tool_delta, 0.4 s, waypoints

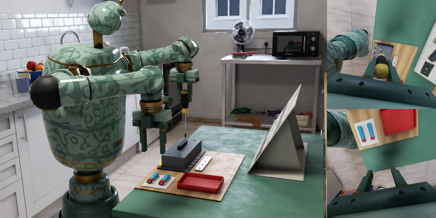R -43 391 1094, 0 100 1, 92 0 -38, 50. L 79 334 1522, 2 100 2, 90 -1 -43, 29. Base. Camera 568, -1 24 97, 100 3 0

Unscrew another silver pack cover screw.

R500500500 L499502499494499609490 B500500500
